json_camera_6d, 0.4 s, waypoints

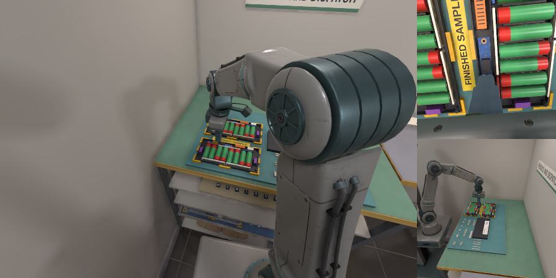R 37 -4 655, 0 70 71, -26 69 -67, 0. Base. Camera 515, 0 -70 -72
{"arm": {"position": [0.037, -0.004, 0.655], "rotation": [0.965, 0.185, -0.187, -0.263, 0.691, -0.674], "gripper": 0.000}, "base": [0.000, 0.000, 0.000]}

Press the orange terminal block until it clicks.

{"arm": {"position": [0.104, 0.009, 0.641], "rotation": [0.965, 0.185, -0.188, -0.264, 0.690, -0.674], "gripper": 0.000}, "base": [0.000, 0.000, 0.000]}
